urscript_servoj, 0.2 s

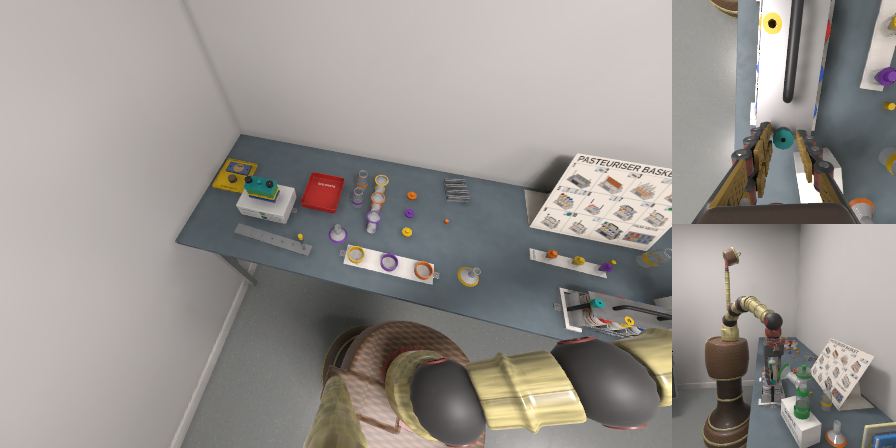R joints 62 63 7 37 0 73 -163, 429 -737 133, 0 0 -100, 98 20 0, 33. Torso joints 280. Base. Camera 38 201 894, 45 15 -88, 30 -95 -1
servoj([1.0761, 1.0932, 0.1163, 0.6507, 0.0019, 1.2725, -2.8510])
rq_move(191)
set_torso([0.280])
set_base([0.000, 0.000, 0.0000])

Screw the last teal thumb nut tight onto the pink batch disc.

servoj([1.0761, 1.0970, 0.1140, 0.6471, 0.0015, 1.2749, -2.8509])
rq_move(210)
